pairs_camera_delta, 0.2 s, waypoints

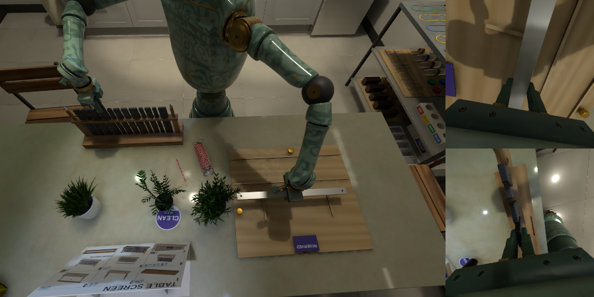R -528 -174 966, -3 49 87, -6 -87 49, 9. L 275 196 969, -1 47 88, -6 -88 47, 30. Base. Camera 1013, 2 -48 -88

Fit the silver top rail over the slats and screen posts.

R: position x=+0 y=+0 z=+2 rotation rx=+0.1 ry=-0.6 rz=+0.3 grip=-9 | L: position x=+0 y=-1 z=-1 rotation rx=+0.0 ry=+0.2 rz=-0.1 grip=-29
